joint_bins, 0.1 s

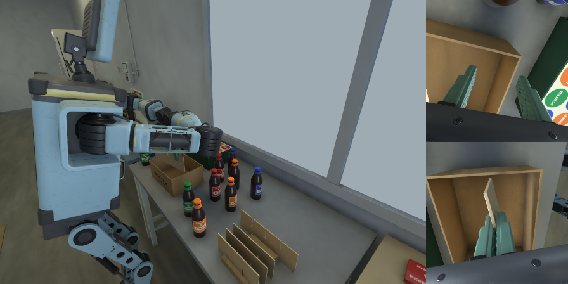R joints 91 23 -90 115 76 -91 -11, 359 -47 943, 1 0 -100, -98 -22 -1, 3. L joints 91 37 -93 115 67 -83 -4, 425 138 918, 15 1 -99, 98 12 15, 56. Torso joints 487. Base. Camera -25 -883 1444, 54 73 -42, 80 -60 -3

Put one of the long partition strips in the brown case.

124 128 125 127 123 130 132 9 128 128 128 128 128 128 128 130 128 128 128 128
